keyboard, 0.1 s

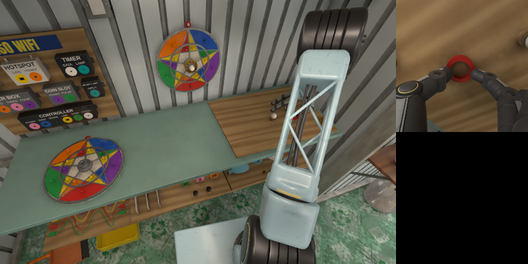R 528 683 753, 0 100 0, -95 0 31, 30, tips 0 -28 176, 30 116 164, 0 26 179, -30 117 164. Base. Camera 724, 0 75 66, 100 0 0

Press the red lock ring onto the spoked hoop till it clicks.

> a1 r11 s1 x15 index 0 -2 1 ring 0 -2 2
